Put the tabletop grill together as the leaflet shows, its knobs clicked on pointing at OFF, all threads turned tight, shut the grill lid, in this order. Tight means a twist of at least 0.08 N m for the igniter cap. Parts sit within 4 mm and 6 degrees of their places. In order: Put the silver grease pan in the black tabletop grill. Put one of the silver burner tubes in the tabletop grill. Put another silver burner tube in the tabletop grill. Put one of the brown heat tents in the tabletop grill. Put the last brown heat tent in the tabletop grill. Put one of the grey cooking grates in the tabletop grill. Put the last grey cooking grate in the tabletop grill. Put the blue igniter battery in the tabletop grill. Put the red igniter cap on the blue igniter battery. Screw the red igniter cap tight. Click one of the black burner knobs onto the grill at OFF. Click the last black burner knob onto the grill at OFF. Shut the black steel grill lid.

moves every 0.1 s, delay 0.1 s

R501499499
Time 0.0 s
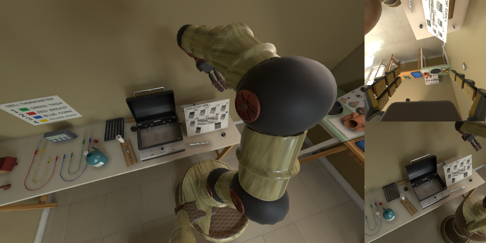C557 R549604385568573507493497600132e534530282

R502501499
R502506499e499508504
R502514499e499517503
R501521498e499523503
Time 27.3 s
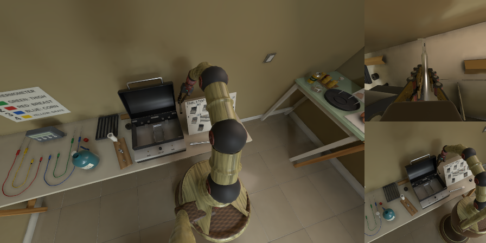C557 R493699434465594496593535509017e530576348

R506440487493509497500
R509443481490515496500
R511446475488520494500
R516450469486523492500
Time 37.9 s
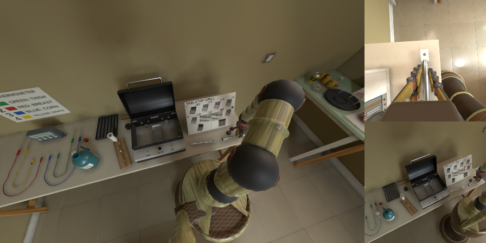C557 R615723363524597505524499403017e571564315

R493435498500499501500
R485437498499497501500
R472444498498494502500
R459452498498491502500
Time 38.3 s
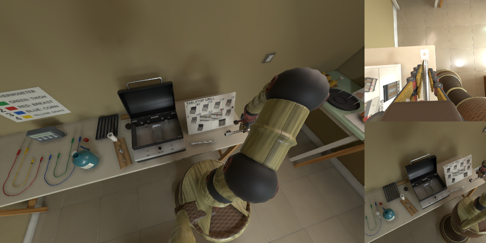C557 R612697363524597506526500403017e563548303

R446466498498487502500
R439479498498485503500
R435490497498485503500
R435496498499484503500
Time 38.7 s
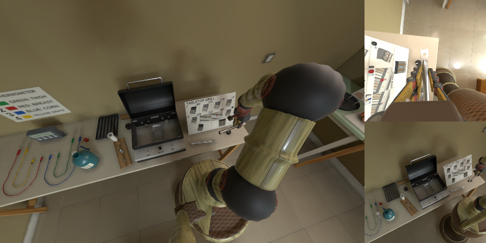C557 R592683363522597507542498409017e551538292

R434498497499484504500
R434498496499484504500
R434498497499484503500
R434499497499483503500
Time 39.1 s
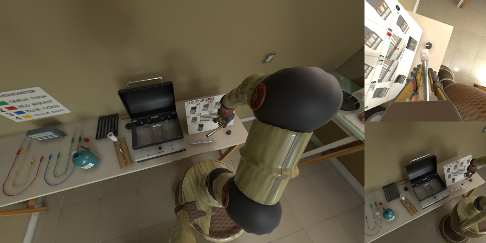C557 R566682362518598510561497421017e543536285

R434499498499483503500
R435499498499484503500
R435499498499484503500
R435499499500484503500
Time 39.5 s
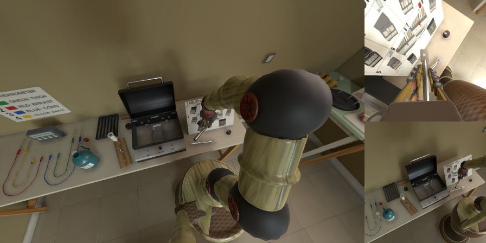C557 R539682362514598513578497437017e538535283

R434498499500484503500
R435498500500484503500
R435499500500483503500
R435499501500483503500
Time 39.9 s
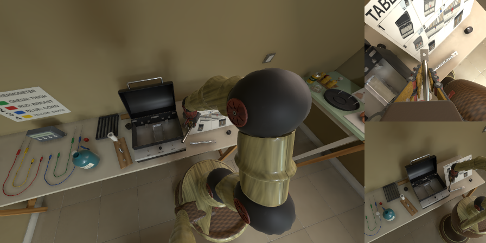C557 R512681361510598516590498456017e532536285

R435499501500484502500
R435499502501484502500
R436499502501484502500
R436499502501484502500
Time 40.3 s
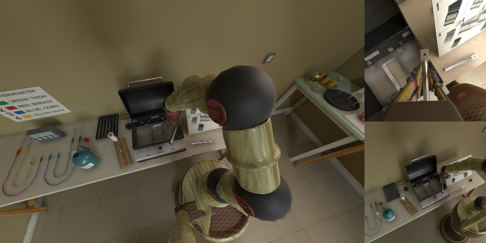C557 R484681362505598519598499478017e523538289

R436499503501484501500
R436499504501484501500
R436499504502484501500
R437499505502484501500
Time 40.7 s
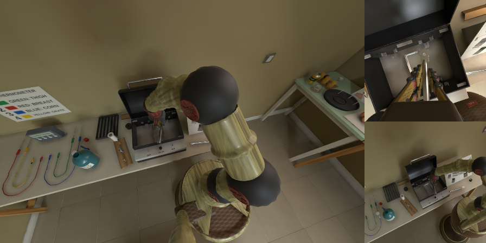C557 R458682363501598521600499501017e511542294

R441499505502486501500
R448499504501487501500
R463504503501490501500
R478508502501494501500
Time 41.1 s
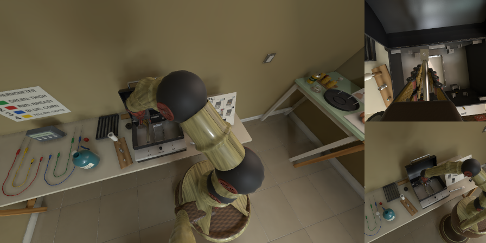C557 R433682365497597523598498521017e499547298

R492506500
R499501499
hold
hold
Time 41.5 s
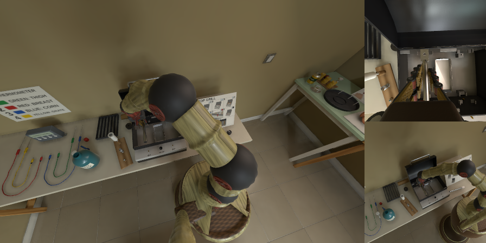C557 R428685365495597524597499526017e495549300

hold
hold
R502498500
hold
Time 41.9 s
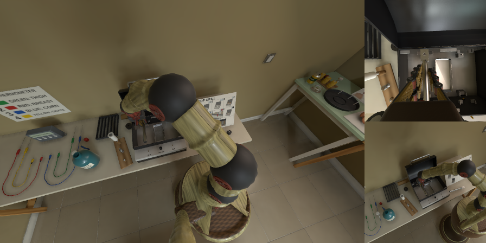C557 R427685366495597523597499526017e495550300

hold
hold
hold
R502503501
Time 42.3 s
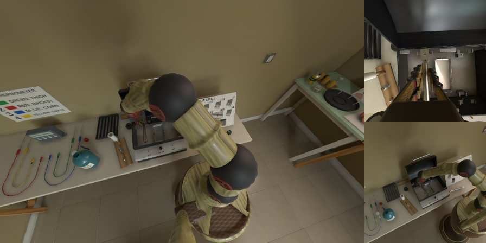C557 R428685366495597524597499526017e495549300

R502509502500499501500
R502512502
R502511500
R502516499
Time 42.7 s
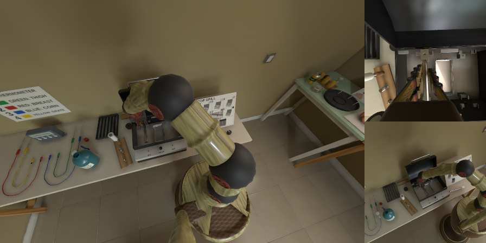C557 R428689367494597523596500527017e494551301

R502523498
R501530499
R501531500
R502529499
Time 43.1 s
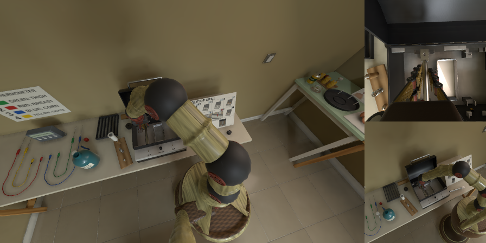C557 R428700367494597523596499526017e490556305

R502523499
R501516499
R502511498
R502505499
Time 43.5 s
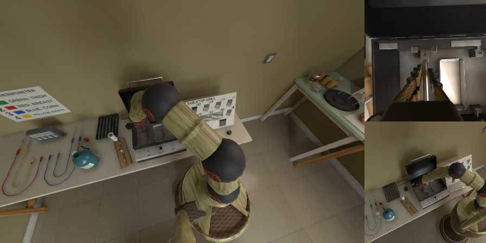C557 R428710367494597523596500526017e486562308

hold
hold
R501499499500500500513
hold
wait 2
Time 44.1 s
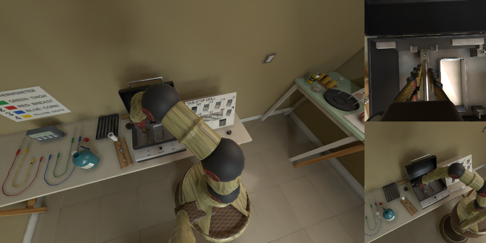C557 R428711367494597523597500526017e486563308

hold
hold
hold
hold
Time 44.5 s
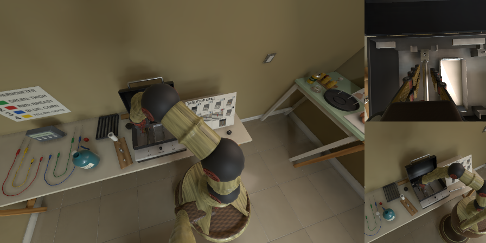C557 R428711366494597523596500526030e486563308

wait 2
R502483499
R503466499
R506450499500502501500
R513445497499505501512
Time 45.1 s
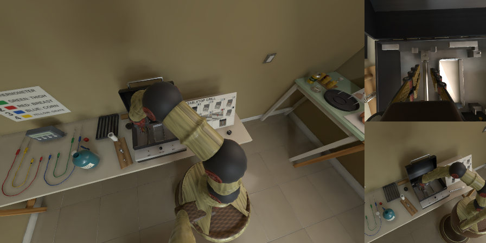C557 R428705366494597524596500526030e489559306

R524447495498510503500
R536456493498516504500
R549473492497521505500
R557487491496524506500
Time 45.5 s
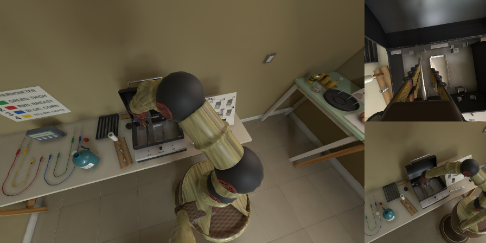C557 R435687365493597523599504517030e502547298

R562497490495526505500
R562499489495527504500
R561499489495527503500
R561499489496527502500
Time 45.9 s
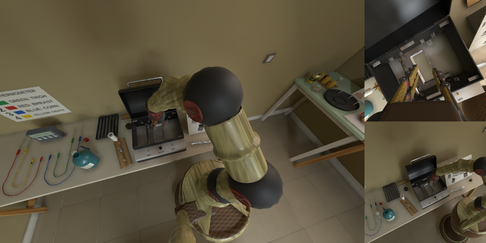C557 R460682362492598520596513477042e516540292

R562499489496527500500
R562499489495527499500
R562499489496527498500
R562499489496527496500
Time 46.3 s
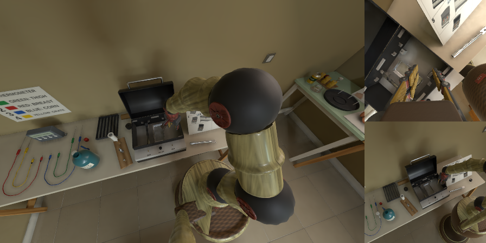C557 R485682358496599516580512441042e526537286

R562499489497527495500
R562499490497527494500
R562500490498528492500
R561503490498527491500
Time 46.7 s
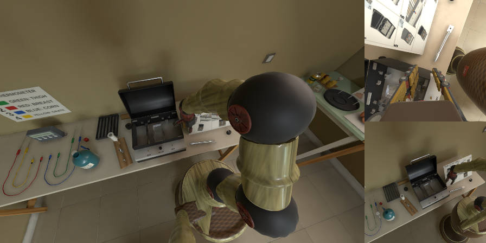C557 R507682354504599511556507418042e533535281

R557514490499525490500
R550529491500521491500
R535544494500515493500
R522552496500509495500
